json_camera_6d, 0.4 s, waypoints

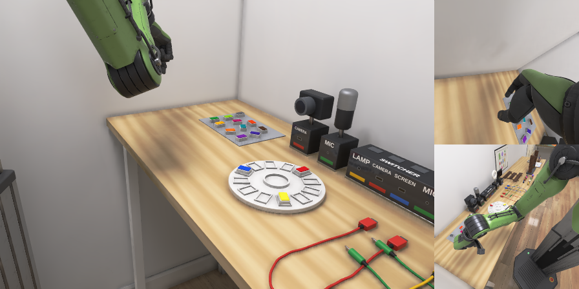R -172 -218 1015, 11 96 26, 39 -29 87, 22, tips 15 21 125, 15 72 126, 6 43 74, -10 40 66. Base. Camera 1245, 3 -91 -41
{"arm": {"position": [-0.172, -0.218, 1.015], "rotation": [-0.913, -0.008, 0.408, 0.393, -0.286, 0.874], "gripper": 0.022, "thumb": [0.015, 0.021, 0.125], "index": [0.015, 0.072, 0.126], "middle": [0.006, 0.043, 0.074], "ring": [-0.010, 0.040, 0.066]}, "base": [0.000, 0.000, 0.000]}

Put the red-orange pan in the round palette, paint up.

{"arm": {"position": [-0.172, -0.218, 1.012], "rotation": [-0.914, -0.011, 0.407, 0.392, -0.289, 0.873], "gripper": 0.022, "thumb": [0.015, 0.021, 0.125], "index": [0.015, 0.073, 0.126], "middle": [0.006, 0.043, 0.074], "ring": [-0.010, 0.040, 0.066]}, "base": [0.021, 0.000, 0.001]}
